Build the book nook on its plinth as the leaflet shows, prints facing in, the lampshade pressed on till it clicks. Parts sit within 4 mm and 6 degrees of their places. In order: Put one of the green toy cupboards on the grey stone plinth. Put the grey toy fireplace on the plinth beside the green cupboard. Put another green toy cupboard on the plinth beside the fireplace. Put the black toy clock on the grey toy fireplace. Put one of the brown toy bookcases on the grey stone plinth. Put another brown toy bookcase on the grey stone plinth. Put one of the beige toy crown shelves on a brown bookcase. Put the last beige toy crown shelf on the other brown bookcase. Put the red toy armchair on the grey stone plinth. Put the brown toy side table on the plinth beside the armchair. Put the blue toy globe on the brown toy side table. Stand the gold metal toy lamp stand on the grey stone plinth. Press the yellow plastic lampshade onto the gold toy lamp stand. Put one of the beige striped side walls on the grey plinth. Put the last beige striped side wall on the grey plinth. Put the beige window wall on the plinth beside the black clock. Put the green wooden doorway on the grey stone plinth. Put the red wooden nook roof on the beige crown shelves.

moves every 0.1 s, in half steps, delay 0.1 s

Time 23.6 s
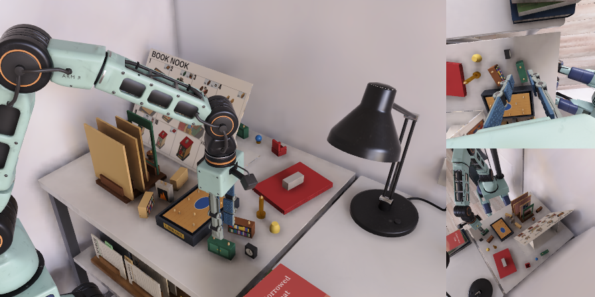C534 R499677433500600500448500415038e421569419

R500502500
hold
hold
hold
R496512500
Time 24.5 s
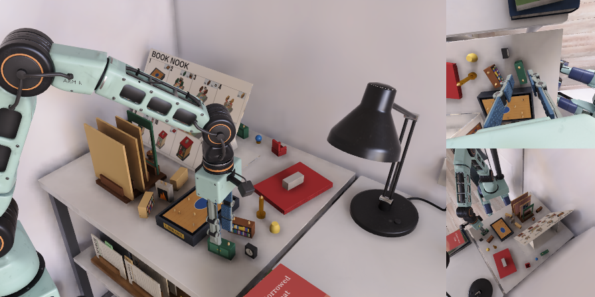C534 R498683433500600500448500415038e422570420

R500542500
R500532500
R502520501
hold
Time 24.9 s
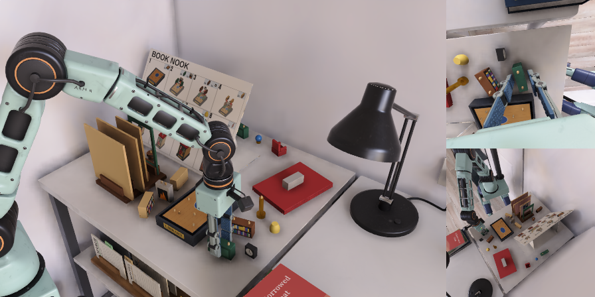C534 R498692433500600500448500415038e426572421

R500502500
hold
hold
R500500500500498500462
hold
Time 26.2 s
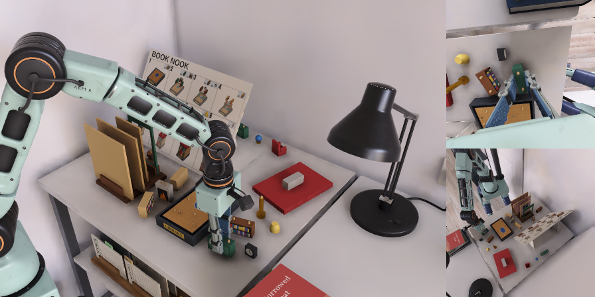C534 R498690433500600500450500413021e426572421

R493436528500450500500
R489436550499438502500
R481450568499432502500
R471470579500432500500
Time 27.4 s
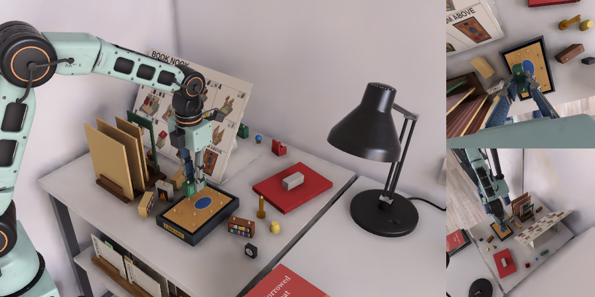C534 R480678475500600499575499434021e418569426

R494518513
hold
R500500500
hold
hold
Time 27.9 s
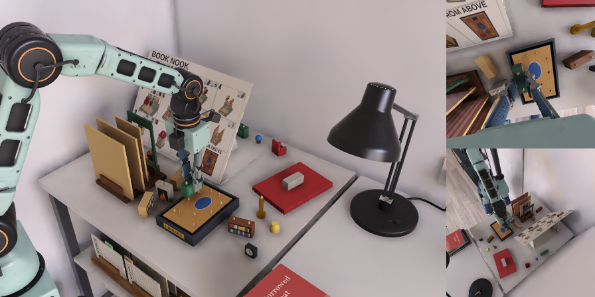C534 R479681477500600500578500437021e419570428

R501506498
R503512499
R503514499
R503510499
R500510500
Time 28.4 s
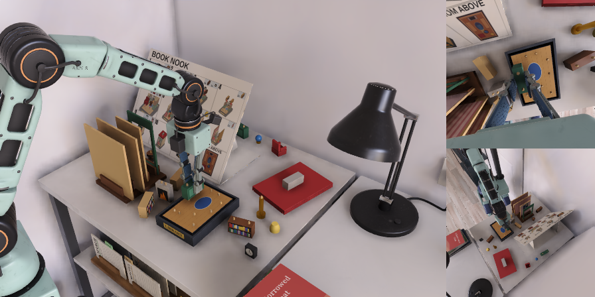C534 R480683477500600500578500437021e420571428

R500510500
R500510500500498500500
R500508500
hold
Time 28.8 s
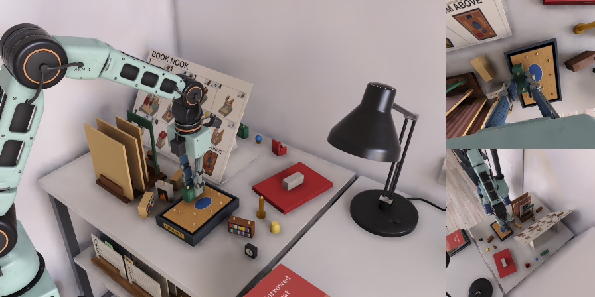C534 R480685477500600500578500437021e421571429

hold
R500502500500500500513
hold
hold
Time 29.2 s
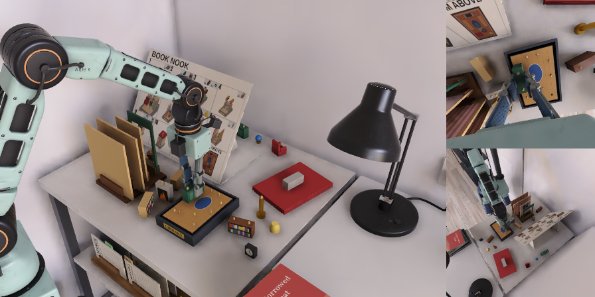C534 R480685477500600500578500438023e421572429

hold
R500496500
R500480500
R500460500500502500500
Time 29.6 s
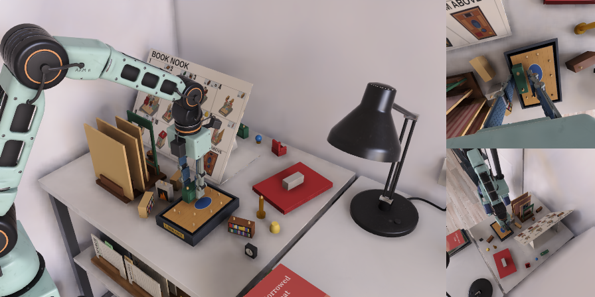C534 R480685477500600500578500438034e421572429

R497442501502510501500
R493436501503520504500
R486446502503540508500
R477460502502560510500
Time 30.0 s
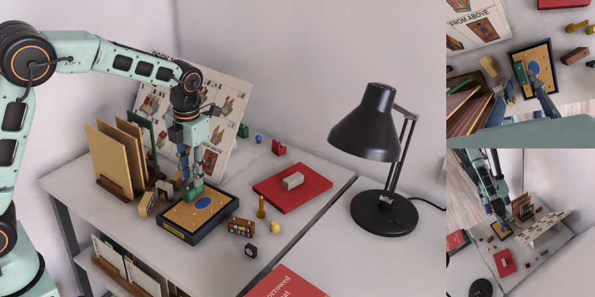C534 R479674477499600501573501432034e417569427

R469470505502570510500
R463478509502568510500
R460490510499570511500
R461502512498568513500
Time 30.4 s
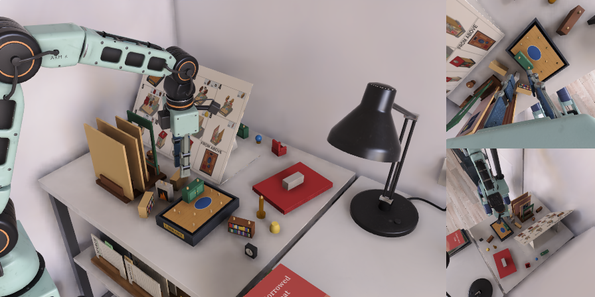C534 R472667478493600505533507406034e411567425

R464514511498568514500
R467524513498568514500
R472530513496568513500
R477534511495564511500
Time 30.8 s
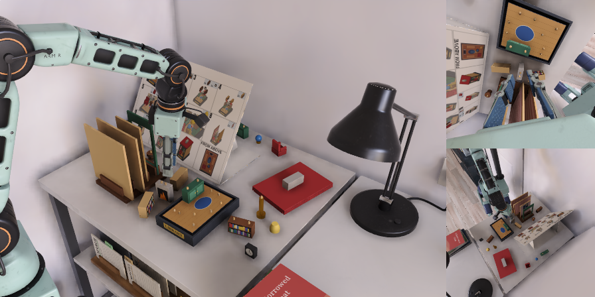C534 R465670481487599508482506402034e409566426

R486534506495548506500
R491530505496530505500
R496520503497514501500
R500506500500504500500
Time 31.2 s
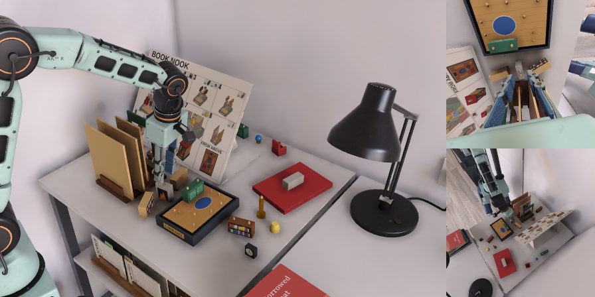C534 R461677483485598509448500415034e410567428

hold
hold
R502516501500498500500
R504532502
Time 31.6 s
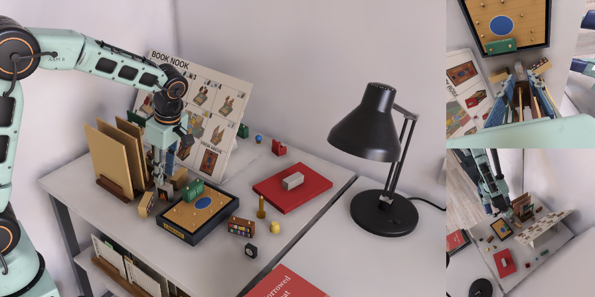C534 R461677483485598510446500416034e410567428

R502544501
R500546500e523510507
R500538500
R500526500
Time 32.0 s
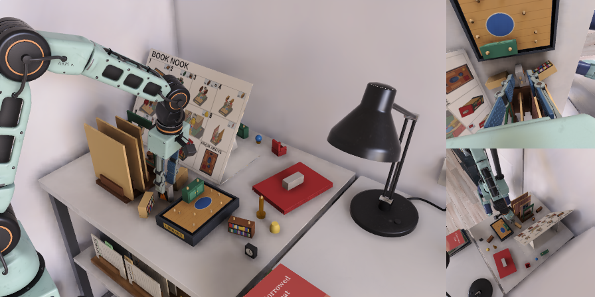C534 R461686483485598509447500415034e415569430

R498512499
hold
hold
hold
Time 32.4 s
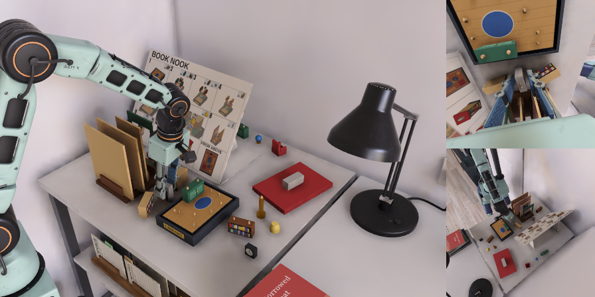C534 R461689483485598509447500415034e416570431

R502500501500500500466
hold
R500500500
hold
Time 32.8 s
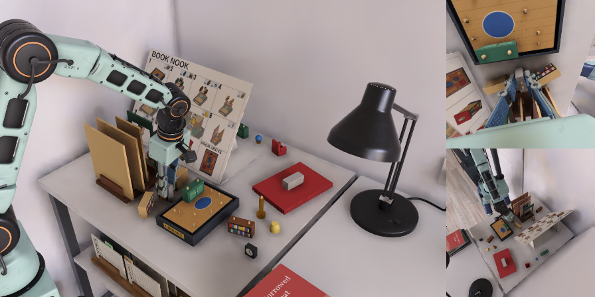C534 R461689483485598509447500415018e416570431

hold
hold
R500492500
R500476500
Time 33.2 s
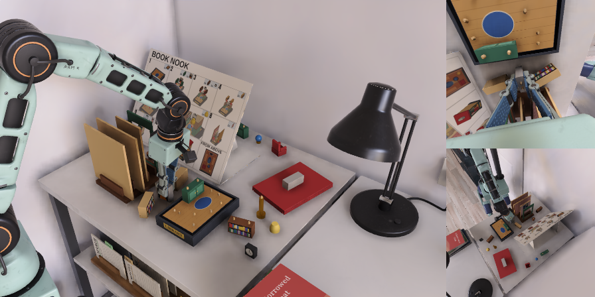C534 R461689483485598509447500415017e416570431

R505460507
R515448516500502500500
R536448531500504500500
R560460546500506500500
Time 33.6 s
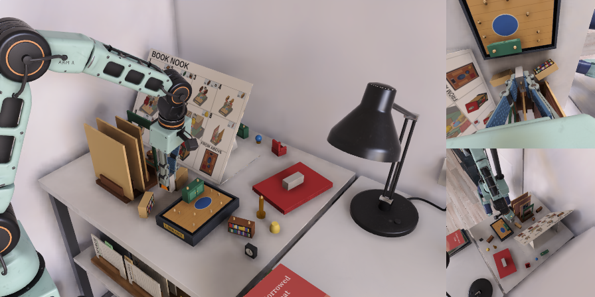C534 R464680485485598510446500416017e414569430

R581470543500508500500
R594474521500508500500
R596478490503508499500
R586492459503508499500
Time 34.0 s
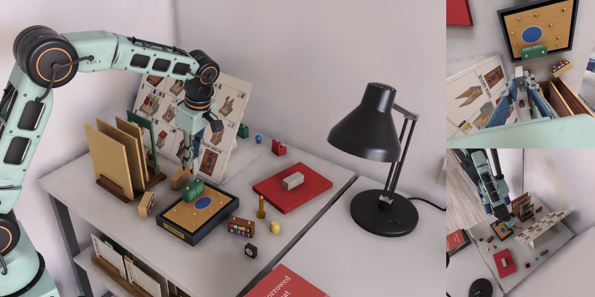C534 R482673492485598510441499419017e423574436

R568504442501508498500
R546514442500506500500
R528520456
R515522474
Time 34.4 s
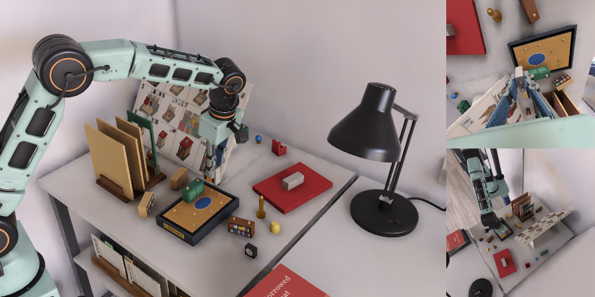C534 R495674480486598511437500422017e430578433

R505518489
R502510496
hold
hold
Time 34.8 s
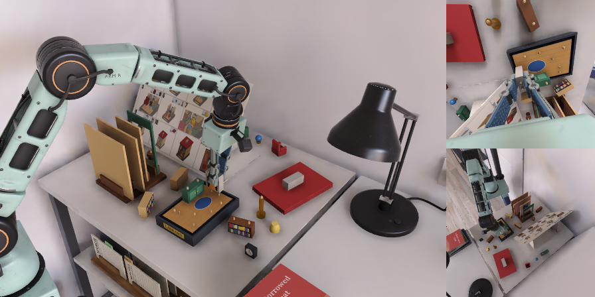C534 R496677478486598511437500422017e432579433

hold
R498506499
R499512497
R501514498
R500512500
